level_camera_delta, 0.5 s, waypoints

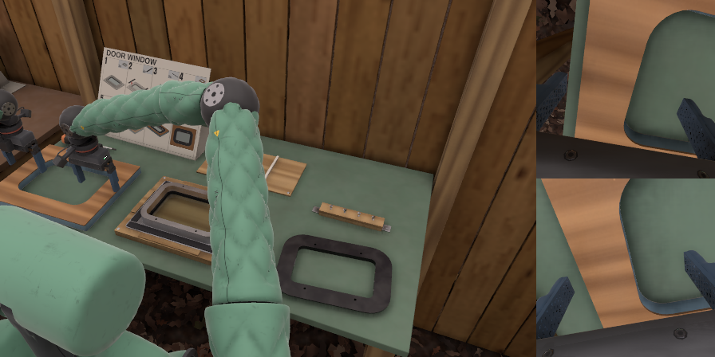R -494 817 958, 1 100 0, -94 1 34, 110. L -740 816 1042, 1 100 0, 94 -1 -34, 110. Base. Camera 870, 0 64 77, 100 -1 0

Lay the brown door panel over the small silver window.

R502498499 L502499500 B500500500
